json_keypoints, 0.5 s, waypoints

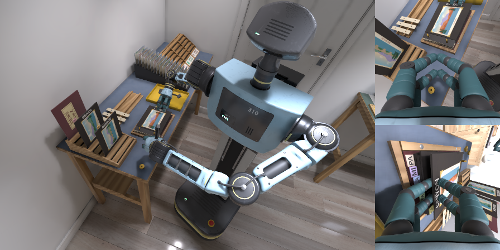R 48 -484 857, 73 31 -61, 56 24 79, 4, tips 19 -12 132, 19 8 130, -19 8 130, -19 -12 133. L 292 -294 939, -36 -66 -66, -75 63 -23, 0, tips 19 6 130, 19 -8 130, -19 -6 130, -19 7 130. Base. Camera 638 140 1667, -56 -39 -73, -66 74 11
{"right": {"points": [-39.0, -521.2, 930.5, 41.8, -486.9, 847.8, 55.1, -481.1, 866.6], "thumb": [18.5, -12.2, 131.8], "index": [18.6, 7.8, 130.0], "middle": [-18.6, 7.7, 130.2], "ring": [-18.6, -12.3, 132.6]}, "left": {"points": [334.7, -213.9, 1018.1, 284.4, -287.4, 937.1, 299.3, -299.9, 941.6], "thumb": [18.6, 5.5, 130.1], "index": [18.6, -7.7, 130.5], "middle": [-18.6, -6.2, 130.4], "ring": [-18.6, 6.9, 130.4]}, "base": [0.0, 0.0, 0.000]}

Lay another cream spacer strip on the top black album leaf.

{"right": {"points": [-44.8, -559.2, 964.1, 5.9, -534.2, 855.7, 32.9, -508.5, 884.5], "thumb": [18.5, -21.8, 131.4], "index": [18.6, 20.6, 131.1], "middle": [-18.6, 20.3, 131.3], "ring": [-18.6, -21.7, 131.3]}, "left": {"points": [334.5, -213.9, 1018.0, 284.2, -287.3, 937.0, 299.1, -299.8, 941.5], "thumb": [18.6, 4.3, 130.0], "index": [18.6, -4.5, 128.6], "middle": [-18.6, -2.3, 128.8], "ring": [-18.6, 3.3, 128.9]}, "base": [-0.1, -0.1, 0.000]}
